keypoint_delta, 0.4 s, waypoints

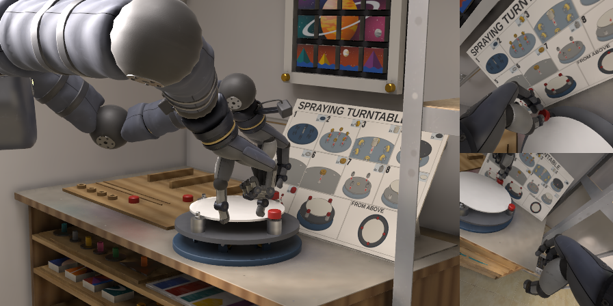R 25 310 1146, 0 100 0, 82 0 58, 36, tips 15 12 124, 15 81 125, 6 43 75, -10 40 66, -22 39 59. L 94 345 1513, 0 100 0, -64 0 -77, 7, tips 15 -36 124, 24 -58 125, 6 -59 125, -10 -40 66, -21 -39 59. Base. Camera 461, 0 18 98, 100 -1 0

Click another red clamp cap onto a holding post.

R500500500496500497504500503t500500500i500500500m500500500r500500500l500500500 L500517500505499506495499495t501490497i499505499m500505499r500500497l500500497 B500500500
